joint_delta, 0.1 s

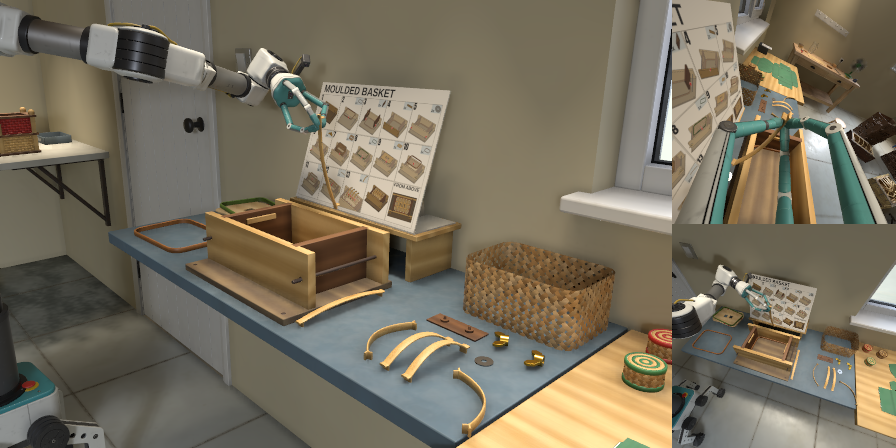R joints 75 55 -89 72 28 -115 -150, 548 -719 327, -27 -88 -38, -95 30 -3, 0, tips 0 -8 199, 4 4 199, -4 4 199. Torso joints 450. Base. Camera -357 -1635 483, 69 66 -28, 69 -72 0

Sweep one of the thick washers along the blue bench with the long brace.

R521570517700508482495505t500513495i486490493m514491493 T501 B500500500
